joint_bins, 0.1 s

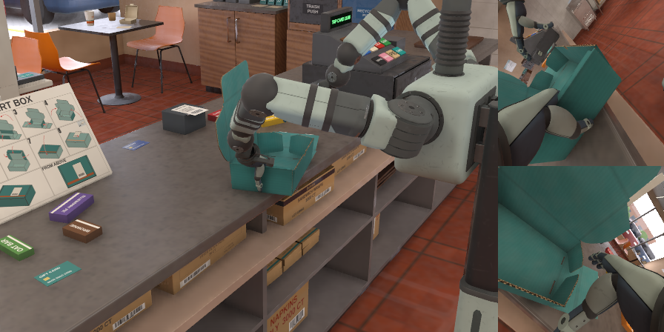R joints 142 16 25 118 29 12 -2, 519 -165 1055, 1 0 -100, 100 -1 1, 81, tips 13 -31 89, 17 110 90, 4 111 91, -11 111 88. L joints 109 30 43 93 15 -23 -97, 510 94 956, 0 0 -100, -18 98 0, 4, tips 14 -32 104, 18 -49 105, 3 -48 105, -11 -47 101. Torso joints 816. Base. Camera -327 1323 1654, 53 -75 -39, -82 -58 -2

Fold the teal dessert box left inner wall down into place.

128 128 128 128 128 128 128 255 128 128 128 128 128 128 128 128 128 128 128 128 126 123 127 117 127 118 124 0 128 128 128 128 128 128 128 128 128 128 128 128 128 128 128 128
